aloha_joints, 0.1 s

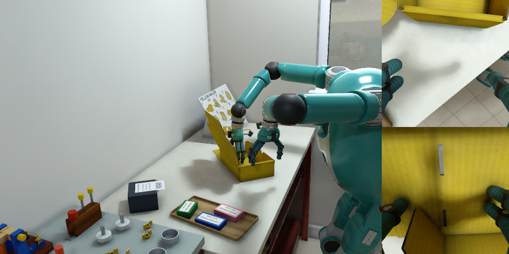R joints 99 57 -106 94 93 -53 -59, 510 -201 19, 9 5 -99, -44 90 1, 97, tips 0 -56 146, 12 60 146, -12 57 147. L joints 99 60 -84 129 85 -69 120, 367 87 132, 11 -15 -98, -88 -48 -2, 105, tips 0 62 145, 12 -60 147, -12 -61 146. Torso joints 467. Base. Camera 394 1382 693, 20 -93 -30, -98 -18 -7
[1.734, 1.049, -1.471, 2.249, 1.481, -1.202, 2.091, 0.84, 0.000, 0.062, 0.145, 0.012, -0.060, 0.147, -0.012, -0.061, 0.146, 1.721, 0.997, -1.855, 1.645, 1.627, -0.917, -1.038, 0.77, 0.000, -0.056, 0.146, 0.012, 0.060, 0.146, -0.012, 0.057, 0.147, 0.467, 0.000, 0.000, 0.000]

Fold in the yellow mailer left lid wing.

[1.731, 1.072, -1.464, 2.241, 1.487, -1.195, 2.069, 0.83, 0.000, 0.062, 0.145, 0.012, -0.061, 0.146, -0.012, -0.061, 0.146, 1.711, 0.979, -1.876, 1.648, 1.582, -0.901, -0.993, 0.86, 0.000, -0.064, 0.146, 0.012, 0.068, 0.146, -0.012, 0.057, 0.147, 0.466, 0.000, 0.000, 0.000]
